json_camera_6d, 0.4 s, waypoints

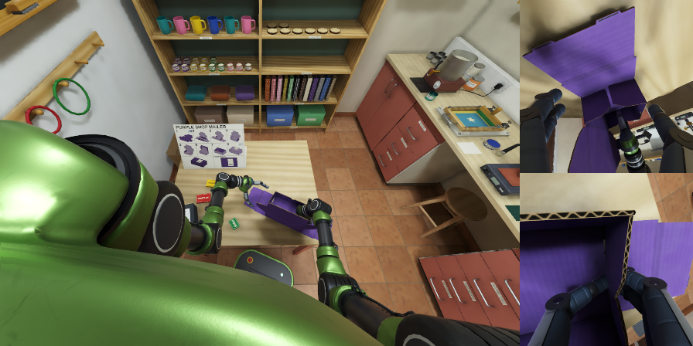R 253 271 996, 18 57 80, 89 25 -38, 0, tips 0 -3 140, 12 9 144, -12 10 145. L -7 130 1004, 60 61 51, 68 -73 8, 120, tips 0 69 146, 12 -69 147, -12 -66 147. Base. Camera 1812, 0 -50 -86
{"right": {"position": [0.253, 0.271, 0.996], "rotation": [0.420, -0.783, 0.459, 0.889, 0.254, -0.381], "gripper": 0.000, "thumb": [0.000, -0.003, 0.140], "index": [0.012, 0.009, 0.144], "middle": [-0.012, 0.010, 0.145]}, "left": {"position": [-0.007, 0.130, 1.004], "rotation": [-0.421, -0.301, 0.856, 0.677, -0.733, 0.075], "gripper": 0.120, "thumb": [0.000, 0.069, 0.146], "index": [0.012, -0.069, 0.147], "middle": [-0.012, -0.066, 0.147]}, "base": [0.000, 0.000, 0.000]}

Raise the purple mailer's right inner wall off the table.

{"right": {"position": [0.251, 0.276, 1.001], "rotation": [0.421, -0.781, 0.462, 0.891, 0.258, -0.374], "gripper": 0.000, "thumb": [0.000, 0.011, 0.131], "index": [0.012, -0.008, 0.136], "middle": [-0.012, -0.010, 0.136]}, "left": {"position": [-0.010, 0.116, 1.015], "rotation": [0.009, -0.791, 0.612, 0.881, -0.283, -0.380], "gripper": 0.086, "thumb": [0.000, 0.051, 0.146], "index": [0.012, -0.050, 0.147], "middle": [-0.012, -0.048, 0.147]}, "base": [0.000, 0.000, 0.000]}
